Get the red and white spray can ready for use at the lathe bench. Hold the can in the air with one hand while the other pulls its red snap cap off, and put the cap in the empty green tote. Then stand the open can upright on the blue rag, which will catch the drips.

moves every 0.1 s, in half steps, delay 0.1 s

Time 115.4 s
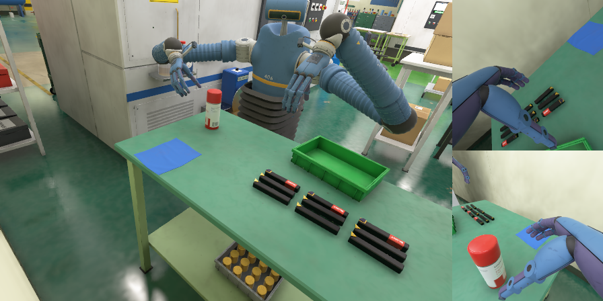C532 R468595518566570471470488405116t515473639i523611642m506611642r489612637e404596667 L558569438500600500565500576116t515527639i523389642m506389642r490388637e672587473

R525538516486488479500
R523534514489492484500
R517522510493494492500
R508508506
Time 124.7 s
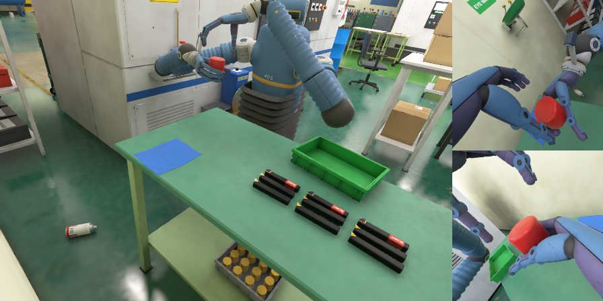C532 R500571515595517474472505404051t514509646i523581641m506571640r490575638e408610653 L493549512473596495595528516111t515521641i523395642m506395642r490394637e607583466

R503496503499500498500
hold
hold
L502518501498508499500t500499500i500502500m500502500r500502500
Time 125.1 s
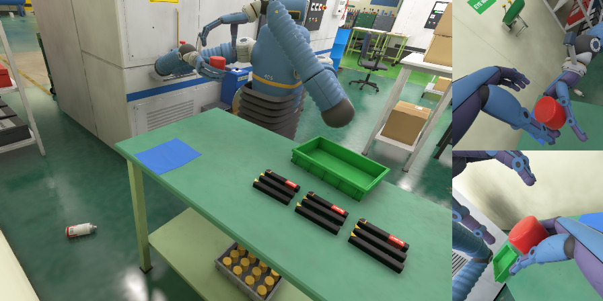C532 R501570515596513474473506404052t513509645i523581641m506571640r490575638e408610654 L493549512473596495595528516111t515521641i523395642m506395642r490394637e607583466

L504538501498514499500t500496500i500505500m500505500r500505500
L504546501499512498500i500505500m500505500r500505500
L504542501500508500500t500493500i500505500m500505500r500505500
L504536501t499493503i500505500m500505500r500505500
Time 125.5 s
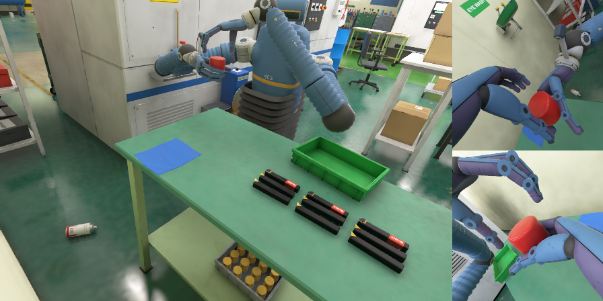C532 R501570515596513474473506404052t513509645i523581641m506571640r490575638e408610654 L493557512473596496596527509103t515518641i523400642m506400642r490399637e611591467

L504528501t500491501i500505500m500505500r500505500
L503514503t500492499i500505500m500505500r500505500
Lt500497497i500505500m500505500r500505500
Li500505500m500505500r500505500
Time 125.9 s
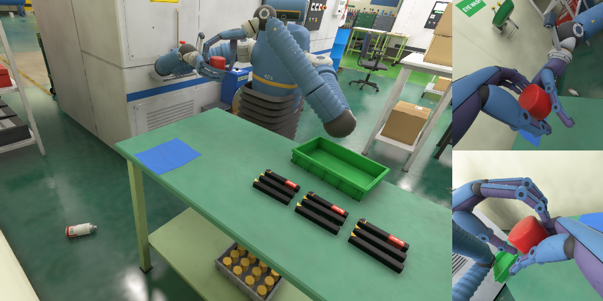C532 R501570515596514474473506404052t513509645i523581641m506571640r490575638e408610654 L494562512473596496596527508086t515507643i523406642m506406642r490405637e613594467

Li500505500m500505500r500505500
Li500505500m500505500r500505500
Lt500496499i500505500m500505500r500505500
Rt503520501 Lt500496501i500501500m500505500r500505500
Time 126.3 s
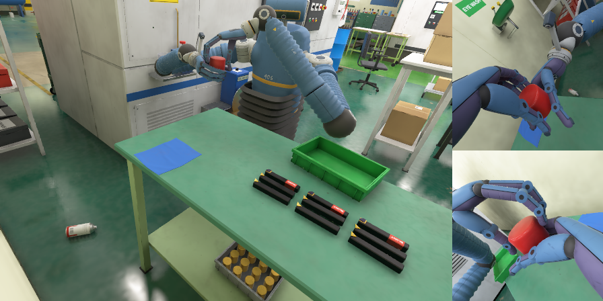C532 R501570515596513474473506404052t513509645i523581641m506571640r490575638e408610654 L494562512473596496596527508080t515508641i523412642m506412642r490412637e613594467

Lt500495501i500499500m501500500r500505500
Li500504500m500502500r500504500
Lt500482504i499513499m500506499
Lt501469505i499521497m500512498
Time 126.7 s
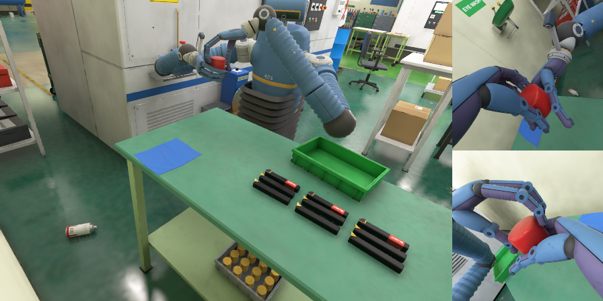C532 R501570515596513474473506404051t514510646i523581641m506571640r490575638e408610654 L494562512473596496596527508076t515504642i523413642m506414642r490418637e613594467

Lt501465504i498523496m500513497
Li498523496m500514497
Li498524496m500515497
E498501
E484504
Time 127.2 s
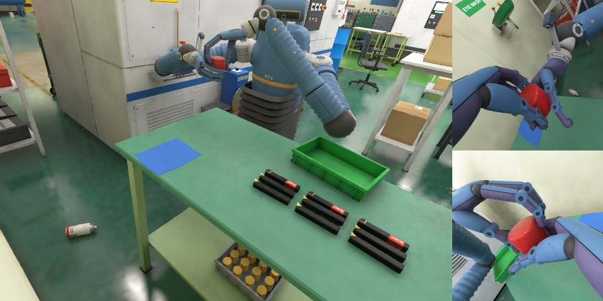C532 R501570515596513474473506404051t514510646i523581641m506571640r490575638e408610654 L494562513473596496596527508067t515496645i523414642m506414642r490419637e613594467

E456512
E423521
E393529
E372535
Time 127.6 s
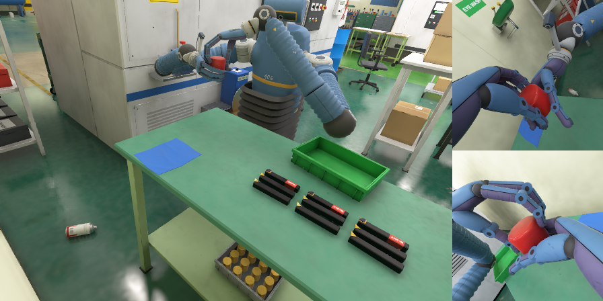C532 R501570515596513474473506404051t514510646i523581641m506571640r490575638e408610654 L494562513473596496596527508067t515496645i523414642m506414642r490419637e613594467

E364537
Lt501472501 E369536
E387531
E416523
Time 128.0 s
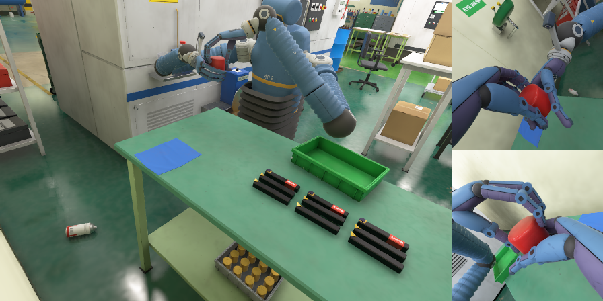C532 R501570515596513474473506404051t514510646i523581641m506571640r490575638e408610654 L494562513473596496596527508068t515497645i523414642m506414642r490419637e613594467

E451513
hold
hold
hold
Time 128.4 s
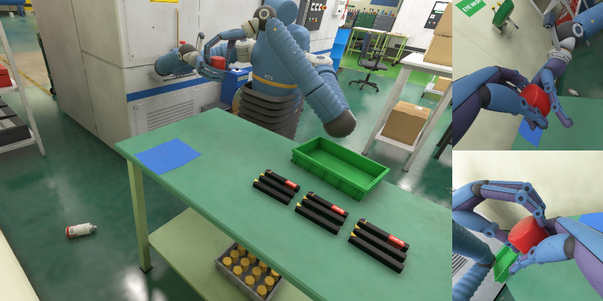C532 R501570515596513474473506404051t514510646i523581641m506571640r490575638e408610654 L494562513473596496596527508068t515498645i523414642m506414642r490419637e613594467

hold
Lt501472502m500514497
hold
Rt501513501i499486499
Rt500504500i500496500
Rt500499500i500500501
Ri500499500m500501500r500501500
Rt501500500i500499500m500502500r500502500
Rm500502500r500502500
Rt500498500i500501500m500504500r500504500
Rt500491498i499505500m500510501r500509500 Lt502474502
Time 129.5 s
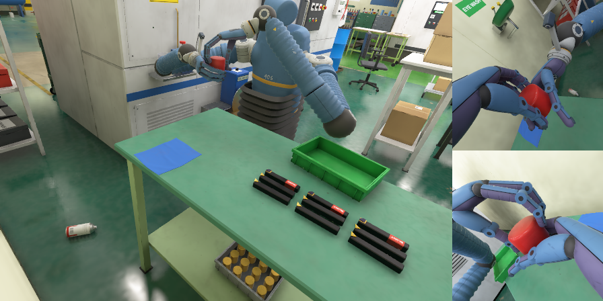C532 R501570515596513474473506404057t515506645i523585642m506573640r490577638e408610654 L494562513473596496596527508068t514497645i523414642m506414642r490419637e613594467

Rt500484496i499510500m500516502r500514500
Rt500484499i500514500m500516502r500514500
Rt501491499i500511500m500514501r500512500
Rt500489498i501508500m500512500r500511500
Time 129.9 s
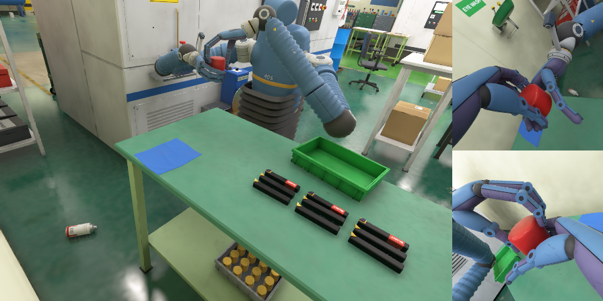C532 R501570515596513474473506404085t514492644i522596642m506589642r490592638e408610654 L494562512473596496596527508068t515497645i523414642m506414642r490419637e613594467

Rt500488497i500507500m500511500r500510500
Rt500488496i500509500m500511500r500510500
Rt500491497m500509500r500509500
Rm500506500
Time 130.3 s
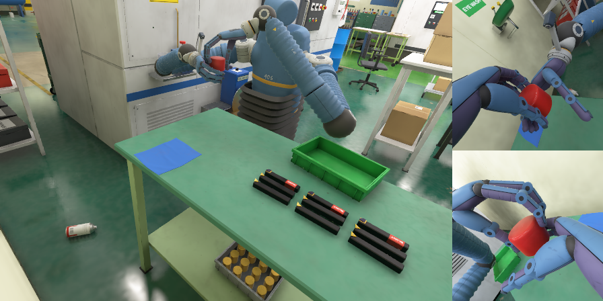C532 R501570515596513474473506404113t515478641i523607642m506605642r489606638e408610654 L494562512473596496596527508068t515497645i523414642m506414642r490419637e613594467

hold
hold
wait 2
R500500502 Lt503475502m500514498
R491514504
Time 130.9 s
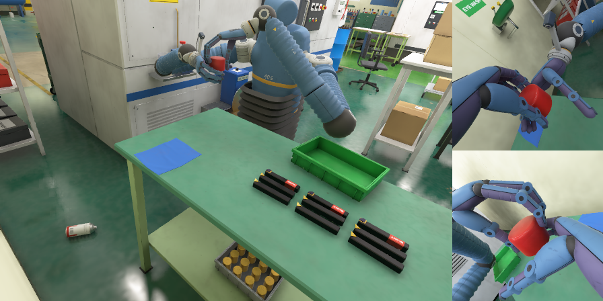C532 R501570515596513474473506404116t515473639i523610642m506611642r489611638e408610654 L494562512473596496596527508068t515497645i523414642m506414642r490419637e613594467

R476528506 L502492500
R455530507 L500474502
R434524508 L502452500
R413514509 L514436493
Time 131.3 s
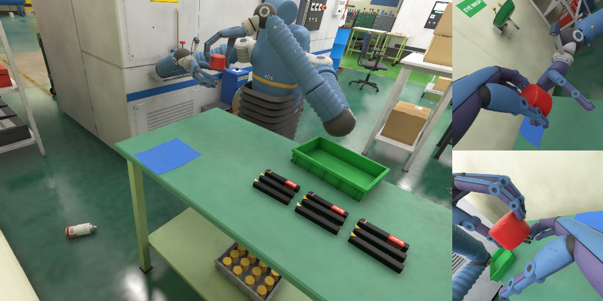C532 R493576516596514474473506404116t515473639i523610642m506611642r489611638e409614658 L493559512473596496596527508068t516497645i523414642m506415643r490419637e612593467

R400504509501502502500 L529430483
R397500508507504512500 L554446460
R397500508513508520500 L576468445t500475501
R400506509516510525500e482448528 L587484436500496500500
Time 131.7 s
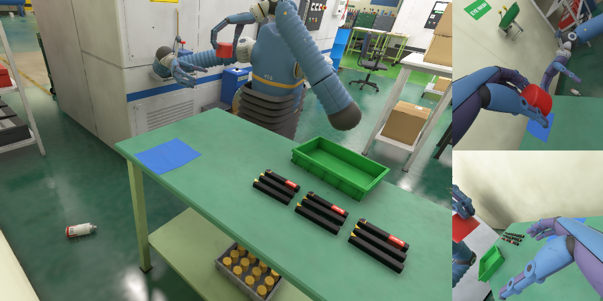C532 R471579517594520473471508405116t515473639i523610642m506611642r489611638e409616665 L501547506473596496596527508068t516497645i523414642m506415643r490419637e615586466

R402512512518510527500 L587488434500490500500
R401516514517512529500 L587490436500490500500
R403522516517512529500 L584492437500490500500
R404528519517512529500 L584492437499490498500
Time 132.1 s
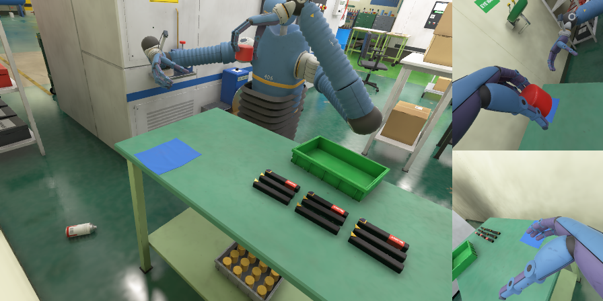C532 R446584520584544469459513410116t515473639i523610642m506611642r489611638e405603673 L522545490473596494595528514070t515499644i523414642m506414643r490419637e639588466

R407532517517510529500 L585490435499488498500e590498513
R407536517517510529500 L584490437500488500500
R411538518518512527500 L586490438500490500500
R413540519518512527500 L585492435500490500500
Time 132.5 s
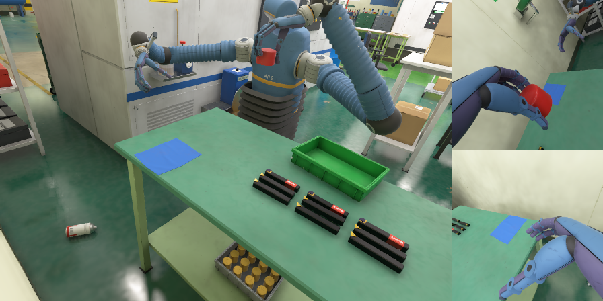C532 R427593523572562469451515414116t515473639i523610642m506611642r489611638e404598676 L538544478473596492594528521070t515499644i523414642m506414643r490419637e654588468

R413542519517512529500 L585490435500490500500
R417548518517510529500e497480503 L584490437500490500500
R421554519517510529500 L584490437500488498500
R425562518517512529500 L584490439500488498500
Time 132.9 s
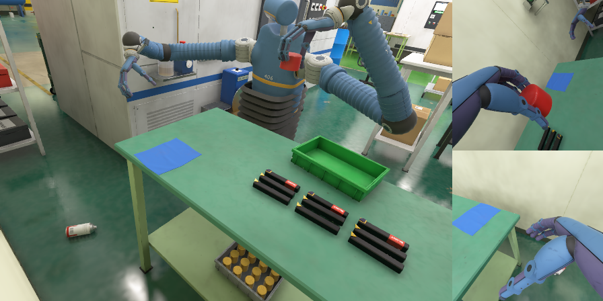C532 R407604527556579473441515421116t515473639i523610642m506611642r489611638e403594679 L557543463474596491592528528070t515499644i523414642m506414643r490419637e673588474

R430568517518512527500 L581490440498490500500
R438576517518512527500 L574492445498492500500
R446580517517512529500 L566492451500492500500
R453588515517510529500 L559492457500492500500e543490524
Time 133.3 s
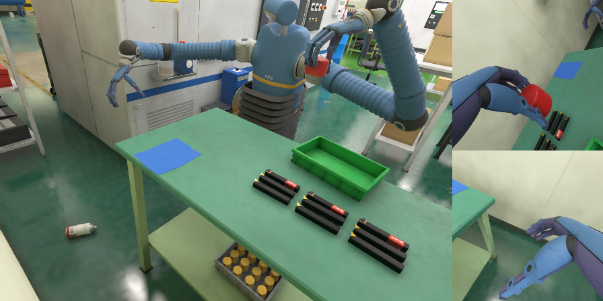C532 R392621531536591480431512428116t515473639i523610642m506611642r489611638e403593680 L573542450475596489590528535070t515499644i523414642m506414643r490419637e687587480

R462592513517510529500 L551492462498492500500
R470596513518512527500 L543492470499494498500
R476598512518512527500 L533494477500496498500
R481602510517510529500 L517494490
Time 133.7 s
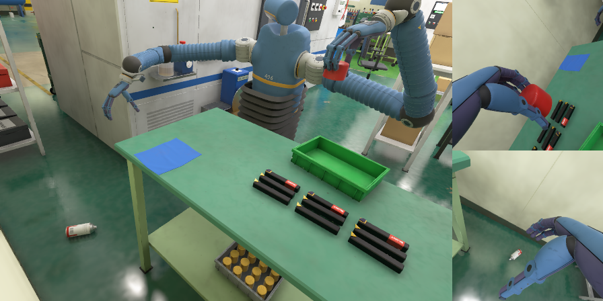C532 R382642534515598491424506436116t515473639i523610642m506611642r489611638e404596679 L584541442476596488588527539070t515499644i523414642m506414643r490419637e696584485

R487604509516510527500
R487604511508506517500
R484604512502502507500
R484604514
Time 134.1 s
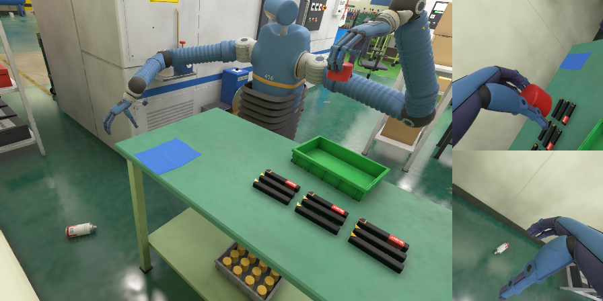C532 R377665537500600500420500440116t515473639i523610642m506611642r489611638e405603675 L585541440476596488588527540070t515499644i523414642m506414643r490419637e697584486

R484604512500500500500
R484602512e509536490
R482598512
R484592514
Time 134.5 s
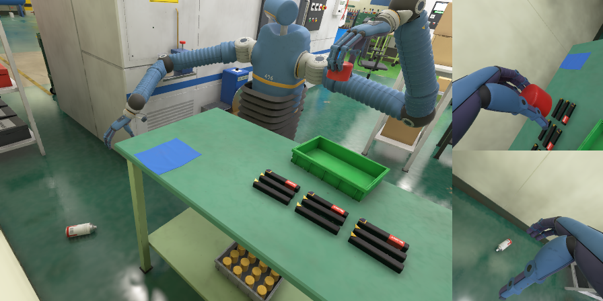C532 R373691539500600500420500440116t515473639i523610642m506611642r489611638e407613675 L585541441476596487588527540070t515499644i523414642m506414643r490419637e697584486

R486584513 Lt502474503i498523497m500512498
R487572511
R489562510
R492550508 L501496502
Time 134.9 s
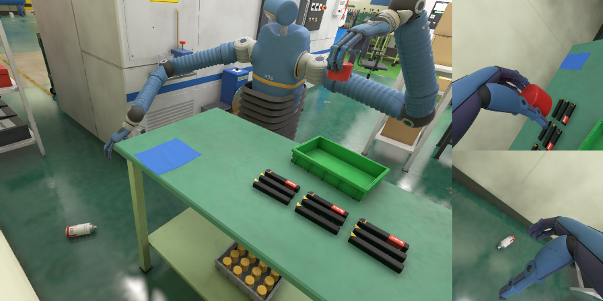C532 R371706541500600500420500440116t515473639i523610642m506611642r489611638e409618674 L585541441476596487588527540069t515498644i523414643m506414643r490419637e697584486

R492540506
R495520505
R500504502
hold
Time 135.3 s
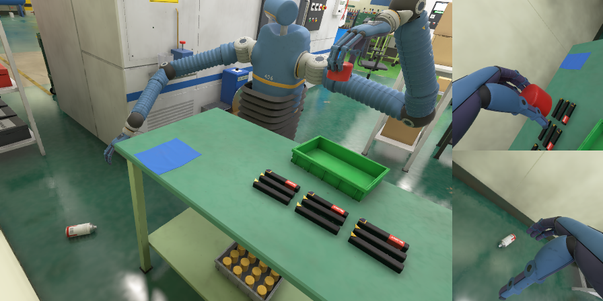C532 R369713542500600500420500440116t515473639i523610642m506611642r489611638e410622673 L586541441476596487588527540068t515498644i523414643m506414643r490419637e697584486

L499496504
hold
Lt502474502m500513497
L499496504
R498496501 L497496505
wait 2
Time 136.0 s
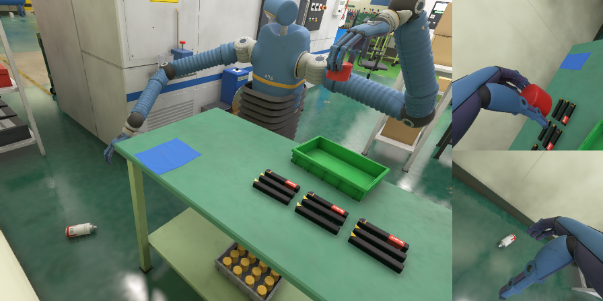C532 R369713542500600500420500440116t515473639i523610642m506611642r489611638e410622673 L585541441476596487588527540069t516498644i523414643m506414643r490419637e697584486

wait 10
R501500502
R501508502e501512494 L500504502e495514497
R501520502e500528494 L498518501e489530493
R503534503e499544496 L496532501t500474502e485546488
R501542502e497552497 L496540501e485554488
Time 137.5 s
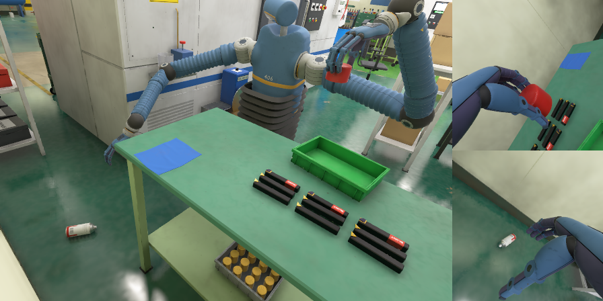C532 R370717542500600500420500440116t515473639i523610642m506611642r489611638e410627673 L585544441476596487588527540069t515498644i523414643m506414643r490419637e696589485

R500548502500500498500e497556495 L498546501e488558491
R501548504e497558495 L501548502e492558492
R501544502e497556497 L501544502500500498500e490554491
R500540502e497556497 L501538504e488552489
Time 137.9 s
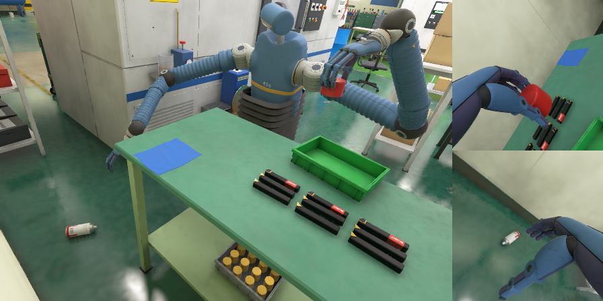C532 R370727543501600501420501440116t515473639i523610642m506611642r489611638e409635673 L584554440476596487588527540068t514498644i523414643m506414643r490419637e695599484

R499540504e497554497 L499536504e487552488
R499538504e495552497 L500536502e488550489
R501536502e495552497 L500534502502500500500e485550488
R501536502e495552497 L499532504e485552486
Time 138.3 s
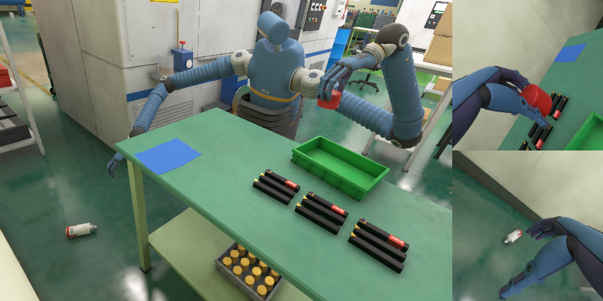C532 R370738543501600501420501440116t515473639i523610642m506611642r489611638e408649674 L585565440477597488588526540068t514498644i523414643m506414643r490419637e694611482

R496492499 L497494505e498500500
L490524498501500496500
R500510506
R501500502 L500496502t503474502m500512498
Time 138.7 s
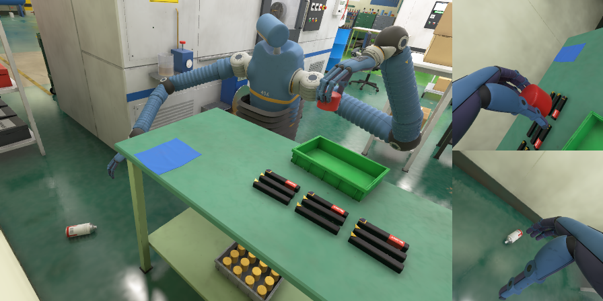C532 R370738543501600501420501440116t515473639i523610642m506611642r489611638e408648674 L585565440477597488588526540068t514498644i523414643m506414643r490419637e694610482

hold
R500498500
R503498495
R509498488
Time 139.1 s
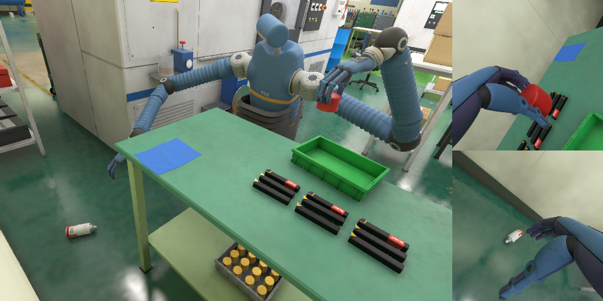C532 R370738543501600501420501440116t515473639i523610642m506611642r489611638e408648674 L584565440477597488588526540069t515498644i523414643m506414644r490419637e694610482

R510496486
R504496491 L502498500
hold
hold
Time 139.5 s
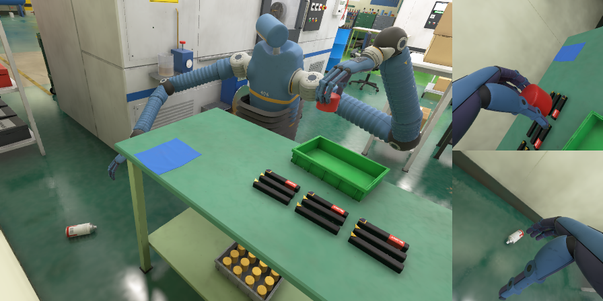C532 R372738540501600501420501440116t515473639i523610642m506611642r489611638e408649672 L584565440477597488588526540069t515498644i523414643m506414644r490419637e694611482

hold
R500496502
hold
hold
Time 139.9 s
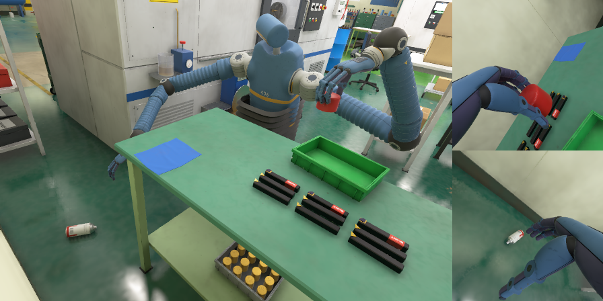C532 R372738540501600501420501440116t515473639i523610642m506611642r489611638e408649672 L584565440477597488588526540069t515498644i523414643m506414644r490419637e694611482

L501498502
hold
R502498500
hold
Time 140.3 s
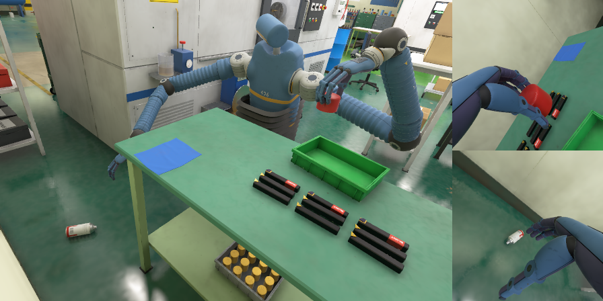C532 R372738540501600501420501440116t515473639i523610642m506611642r489611638e408649672 L585565440477597488588526540069t515498644i523414643m506414644r490419637e694611482

hold
R500498502
hold
hold
hold
hold
hold
hold
hold
Lt501474502
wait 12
R501498482
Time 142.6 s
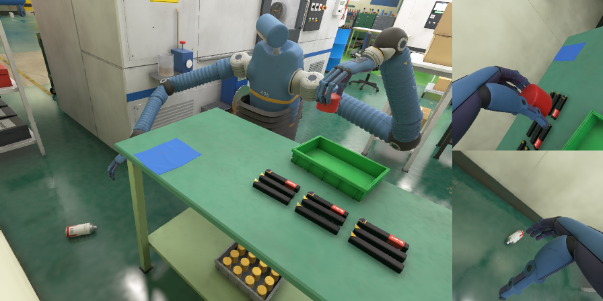C532 R372738540501600501420501440116t515473639i523610642m506611642r489611638e408649672 L584565440477597488588526540069t515498644i523414643m506414644r490419637e694611482

R499502463
R491514446
R480528443
R468544446
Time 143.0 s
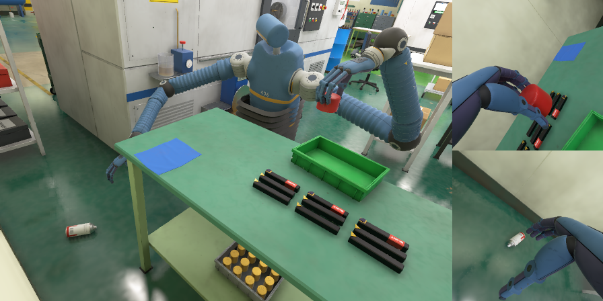C532 R371740533501600501420501440116t515473639i523610642m506611642r489611638e409651664 L585565440477597488588526540069t515498644i523414643m506414644r490419637e694611482

R455556457
R453558467
R456554472497500503500 L499494504
R460546477
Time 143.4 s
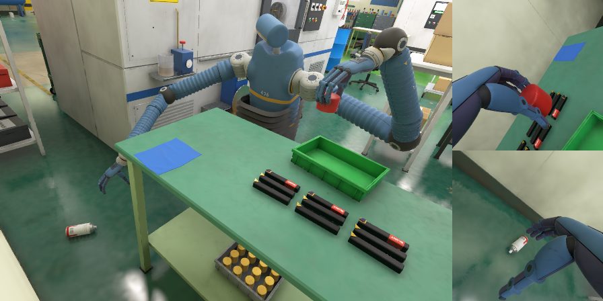C532 R363752523502600501420502440116t515473639i523610642m506611642r489611638e413656649 L584565440477597488588526540069t515498644i523414643m506414644r490419637e694611482

R466542481
R472534482
R477526486 L501496504
R487512493
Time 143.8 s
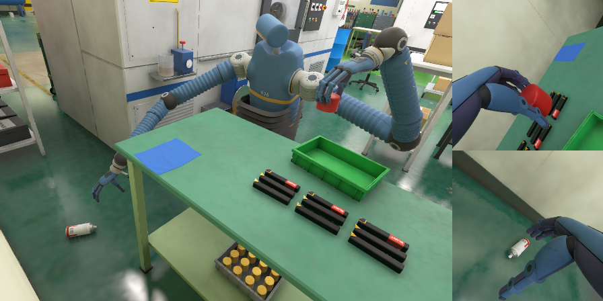C532 R355761518501600500420501440116t515473639i523610642m506611642r489611638e418660637 L584565440477597488588526540069t515498644i523414643m506414644r490419637e694611482

R496502499
hold
hold
R501496502 L500496502
hold
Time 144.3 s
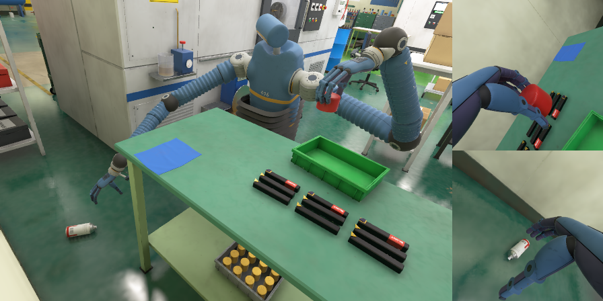C532 R353764517500600500420500440116t515473639i523610642m506611642r489611638e420661634 L584565440477597488588526540069t515498644i523414643m506414644r490419637e694610482

hold
hold
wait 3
Le507490504
Le522476512
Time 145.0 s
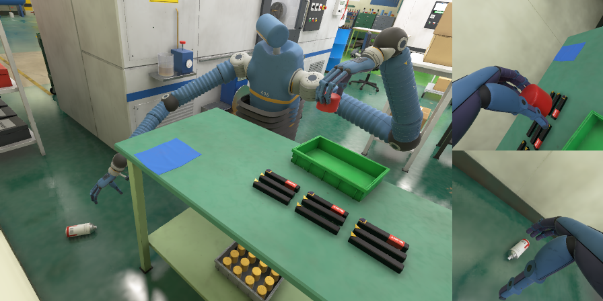C532 R353763517500600500420500440116t515473639i523610642m506611642r489611638e420661634 L584565440477597488588526540069t515498644i523414643m506414644r490419637e694611482

Le527472515
Le528470518
R500496500 Le521474514
Le521478514
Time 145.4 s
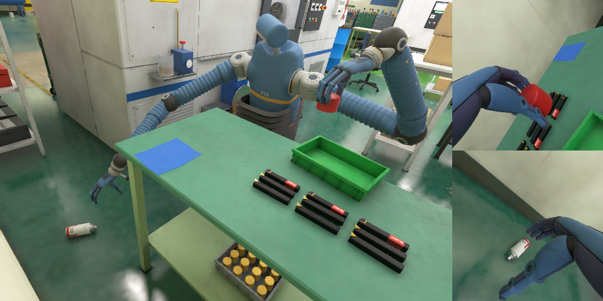C532 R353763517500600500420500440116t515473639i523610642m506611642r489611638e420661634 L584565440477597488588526540069t515498644i523414643m506414644r490419637e700604485

Le514480510
Le514480510
Le514482510
Le509484506
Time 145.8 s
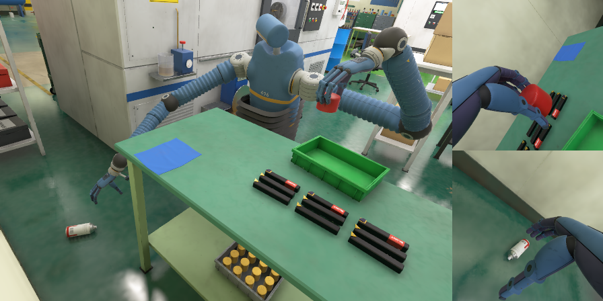C532 R353763517500600500420500440116t515473639i523610642m506611642r489611638e420660634 L584565440477597488588526540069t515498644i523414643m506414644r490419637e704599488

Le505488503
Le507488504
hold
Re505504489 Le505488505
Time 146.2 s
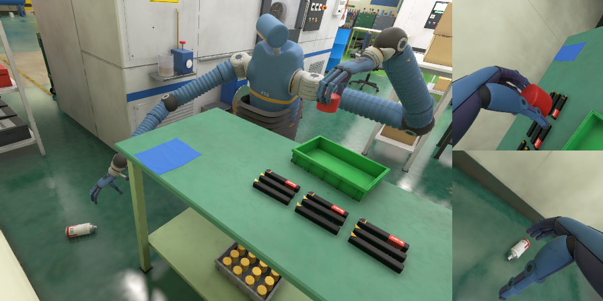C532 R353763517500600500420500440116t515473639i523610642m506611642r489611638e420660634 L584565440477597488588526540069t515498644i523414643m506414644r490419637e706595491

hold
Le506492501
hold
Re505502487 Le505488505
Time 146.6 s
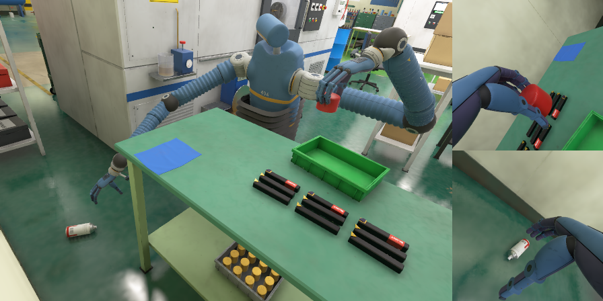C532 R353763517500600500420500440116t515473639i523610642m506611642r489611638e420660634 L584565440477597488588526540069t515498644i523414643m506414644r490419637e708593492

hold
Re502504490 Le503490503
hold
Le501492504
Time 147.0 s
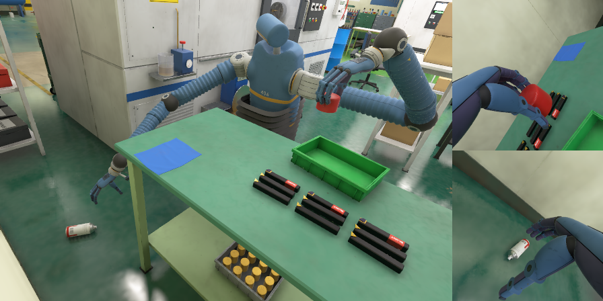C532 R353763517500600500420500440116t515473639i523610642m506611642r489611638e420660634 L584565440477597488588526540069t515498644i523414643m506414644r490419637e709591493

Re506508493
Re504508493 Le501490502
hold
hold
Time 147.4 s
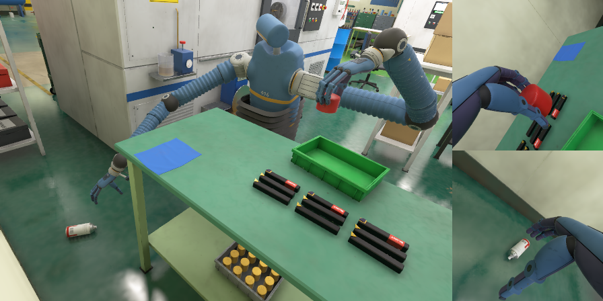C532 R353764517500600500420500440116t515473639i523610642m506611642r489611638e420661634 L584565440477597488588526540069t515498644i523414643m506414644r490419637e710589494

Le501490504
hold
Le501490504
R501500502
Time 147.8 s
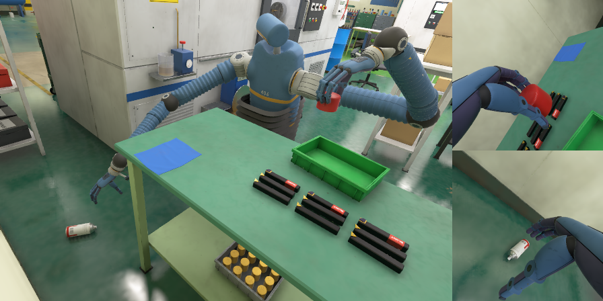C532 R353763517500600500420500440116t515473639i523610642m506611642r489611638e420660634 L584565440477597488588526540069t515498644i523414643m506414644r490419637e710588495

hold
Le499492504
hold
Le501490504
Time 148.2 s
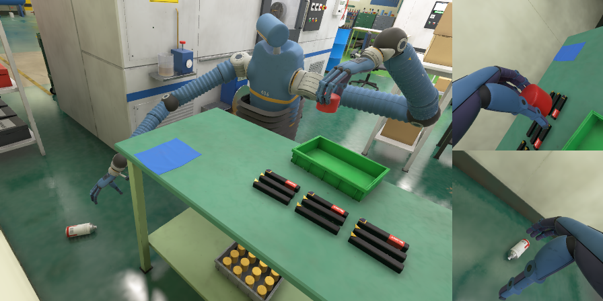C532 R353764517500600500420500440116t515473639i523610642m506611642r489611638e420660634 L584565440477597488588526540069t515498644i523414643m506414644r490419637e711587496

hold
Le500492502
hold
hold
